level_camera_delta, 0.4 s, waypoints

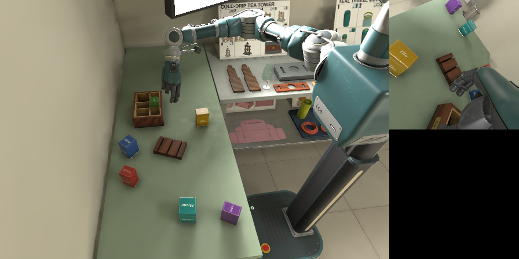R -95 650 792, -21 98 -1, 15 2 -99, 57, tips 15 11 124, 23 83 125, 6 83 125, -10 41 66, -21 39 60. Base. Camera 787, 0 74 67, 100 0 0

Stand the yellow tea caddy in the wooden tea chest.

R627530463503498475501t500500500i500500500m500500500r500500499l501500499 B500500500
